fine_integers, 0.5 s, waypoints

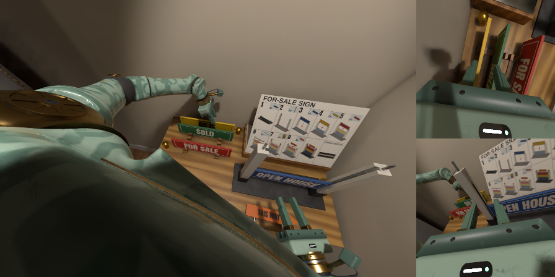R 292 -106 264, 74 65 -18, 61 -76 -23, 36. L 503 319 143, 17 -36 -92, -89 -47 2, 37. Base. Head 38 58. Camera 102 43 717, 42 33 -85, 62 -79 0
29189,-10639,26413,-19894,-4916,-15109,3552,50337,31950,14260,24594,-14799,5033,3666,0,0,0,6630,10125

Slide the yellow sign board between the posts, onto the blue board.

29167,-10635,26425,-19882,-4918,-15115,3552,50851,32337,12606,24335,-15281,5031,3666,-2,-1,0,6627,10125
